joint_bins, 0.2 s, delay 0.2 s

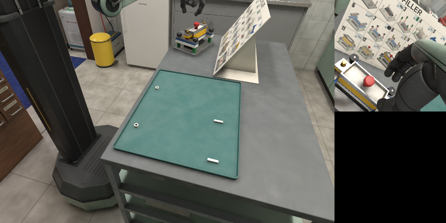R joints -59 21 103 -35 -104 53, 457 420 1070, 1 0 -100, 99 -15 1, 46, tips 19 23 149, 31 89 150, 9 89 150, -13 48 80. Torso joints 794. Camera 704 -603 1370, -24 69 -68, 94 34 1

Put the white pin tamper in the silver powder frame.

128 124 141 130 124 118 103 128 128 128 128 128 128 128 128 128 128 128 128 128
